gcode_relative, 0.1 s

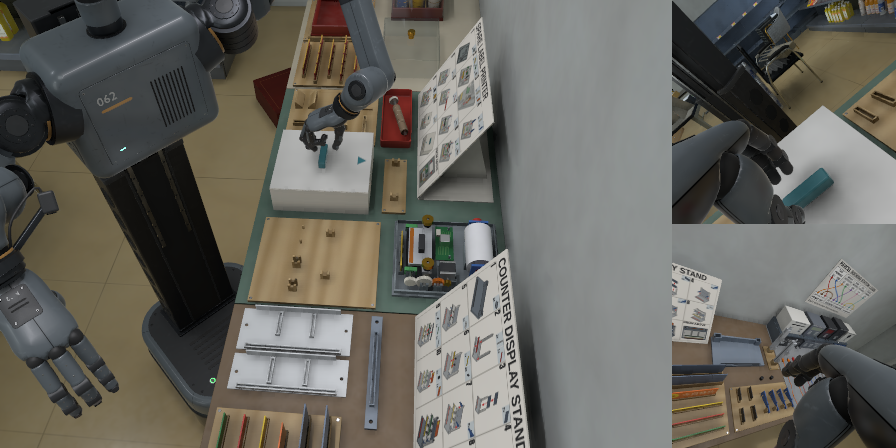R 537 -319 477, 0 0 -100, 100 0 0, 96, tips 17 -13 122, 29 106 123, 6 107 125, -18 107 121. L 164 368 144, 0 0 -100, 76 65 0, 34, tips 17 -22 124, 26 -72 124, 6 -71 124, -13 -41 67. Base. Camera 1017 -272 1125, -50 39 -77, 65 76 -5

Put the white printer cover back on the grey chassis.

T2 G91 G1 X-0.1 Y0.4 Z0.0
